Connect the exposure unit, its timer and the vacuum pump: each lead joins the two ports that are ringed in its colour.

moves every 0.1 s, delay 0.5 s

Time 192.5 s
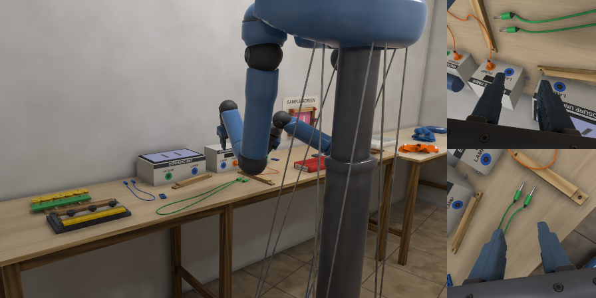C513 R542603648470576557592539497042e634584596 L507594655506581558423541452042e524584554

R505509501498504502500 L512532522489467463500
R504507501499503502500 L512539523487468463500
R503505501499503501500 L511542523486470465500
R502504501499503501500 L511540521487474468500
R501503501 L508529514490481477500
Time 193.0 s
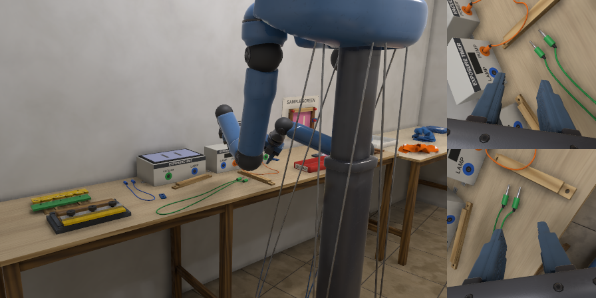C513 R546610650472577558588544484042e637583595 L513601666524578558509558419042e521582561

L504518508493488486500
R501500499 L502508504497495494500
L501502500
L500499499500500500500
hold
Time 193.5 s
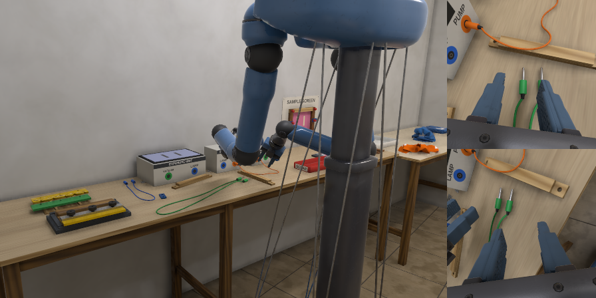C513 R548613650474577558586546477042e638583594 L519622679541571558576509435042e519579569

L500502500500500500483
L500510501501501500500
L501519502501503500500
L501524502500504500500
L500527502500503500500
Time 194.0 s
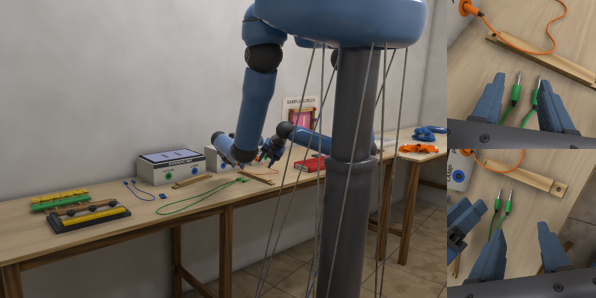C513 R548613650474577558586546477042e639583594 L520625680543569558581499441042e518579570

L500524501
L501519501
L501513500
L501507500
hold
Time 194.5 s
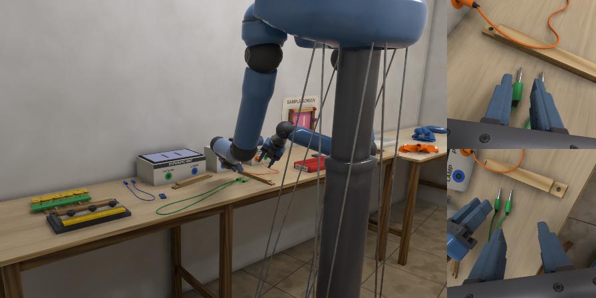C513 R548613650474577558586546477042e639583594 L520634681545569556578500437025e517577574

hold
hold
L500501500500500500474
hold
hold
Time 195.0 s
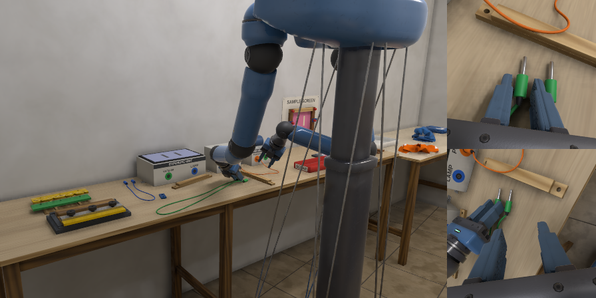C513 R548613650474577558586546477042e639583594 L520642681546569556578500437025e516576576

hold
hold
hold
hold
hold
R497500503499502499500 L497493500
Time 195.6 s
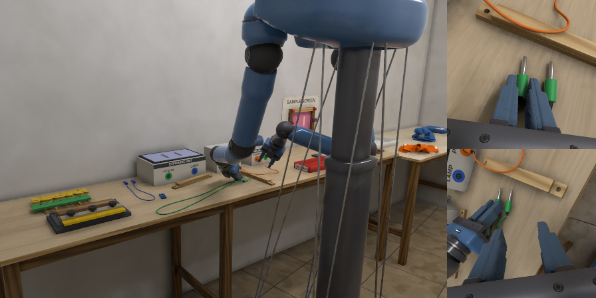C513 R548613650474577558586546477042e639583594 L520642681546569556578500437014e516576576

R494501507498504496500 L493483498
R489502512498507493500 L486470496
R485502516498510490500 L478463493
R482501519498511487500 L466469489
R480502521498512486500 L456480486
R480503522499513486500 L452490485
R481505521499513486500 L450497485
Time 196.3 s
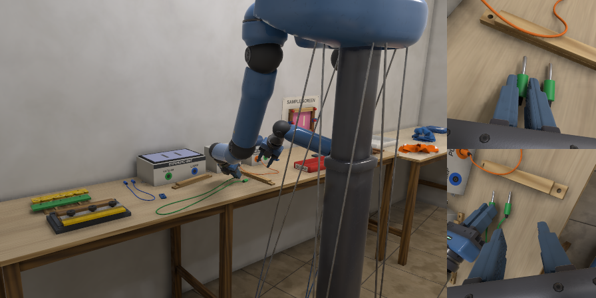C513 R545614653482580557587541471042e630585596 L517635680545569557578500437014e516577573

R481509520500512486500 L450500485
R481513520501511487500 L451500485
R485517517501509489500 L454499485
R489518512500507491500 L459499486
R492514508500504494500 L471500490
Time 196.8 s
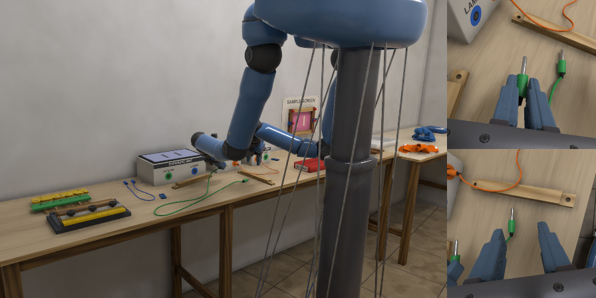C513 R534617666520581555584514448042e599584606 L491625672546569557578500437014e508576571

R495508505501502496500 L483500494
R499504502 L493499498
L499499499
hold
hold
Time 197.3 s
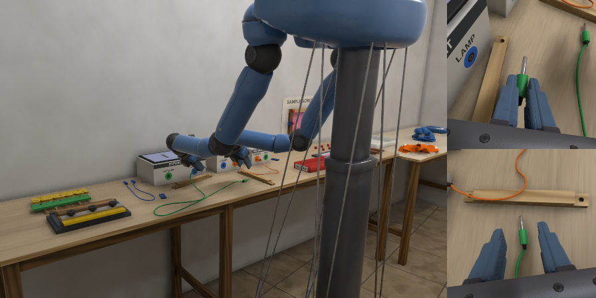C513 R527624673541575552578501437042e578577615 L470625665546569556578500437014e496572573

R501510501499500500484
R502520502
R502526502500499500500
R502528502
R502524501
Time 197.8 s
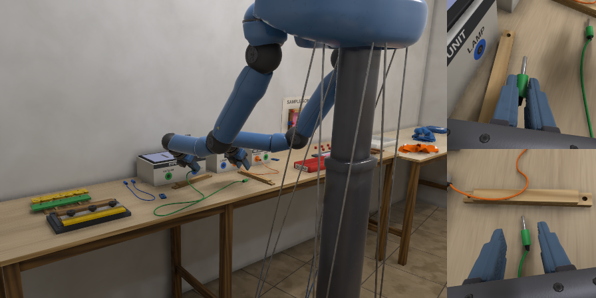C513 R526626674542574552577500436042e576576615 L468625664546569556578500437014e495571573

R502519501500500500500
R501513501
R500508500
hold
hold
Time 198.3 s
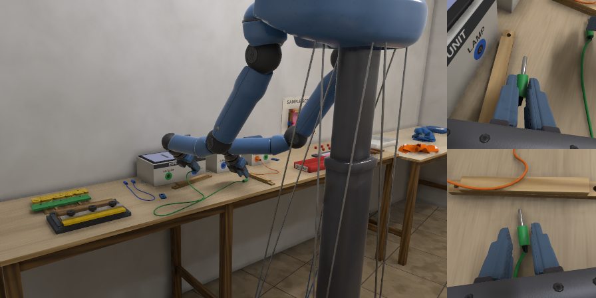C513 R527639675542574552578500437026e575575616 L468625664546569556578500437014e495571573

R500500500500500500474
hold
hold
hold
hold
R501500499
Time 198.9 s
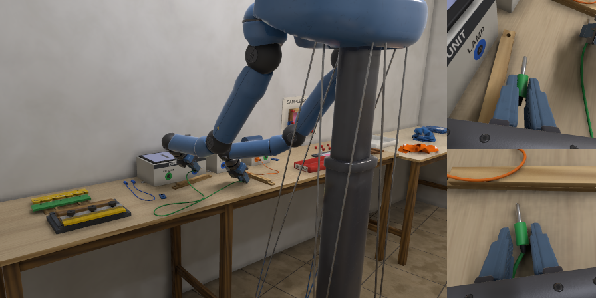C513 R528643675543574552578500437026e573574617 L468625664546569556578500437014e495571573

hold
hold
hold
R500497500 L495490502500499501500
R500492501 L489477503501497501500
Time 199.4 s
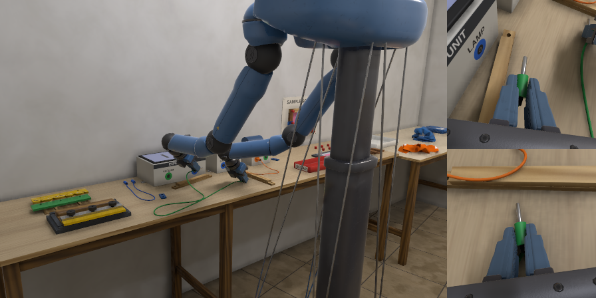C513 R527643675543574552578500437014e573574617 L468625664546569556578500437014e495571573

R500485501500499500500 L482462503501495501500
R500479501 L478450502501493501500
R500473500501499500500 L477444500501492501500
R500469500502498500500 L478443498502492501500
R500467500502497500500 L480443494502492501500
R498466501502496500500 L482443490501491502500
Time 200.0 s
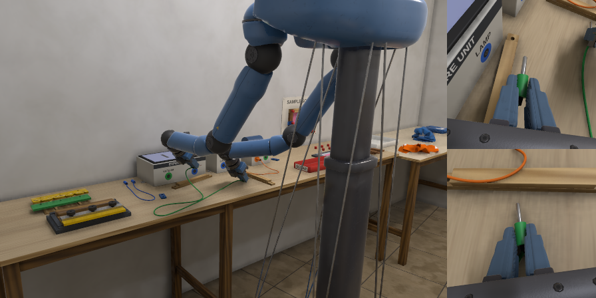C513 R527639675542574552578500437014e575575617 L464615665542569559580502441014e494571573

R497467503502495500500 L484443487501490502500
R497467503502495501500 L485443483502489501500
R497467503503495501500 L483447478502489501500
R497466503504494501500 L480451473502488501500
R497467502504494501500 L475456467503487500500
